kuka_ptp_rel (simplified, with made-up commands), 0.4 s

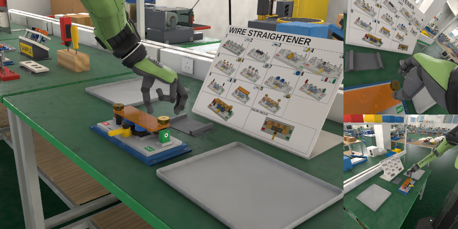R joints -36 47 100 -70 112, 227 -517 106, 2 -5 -100, 9 -100 5, 50, tips 14 15 124, 24 79 125, 6 80 126, -10 40 66. Torso joints 911. Base. Camera -655 -609 423, 93 8 -35, 8 -100 1

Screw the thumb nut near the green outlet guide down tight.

PTP_REL {A1 -14.09, A2 15.52, A3 8.76, A4 6.56, A5 10.49}
GRIP(50.3)
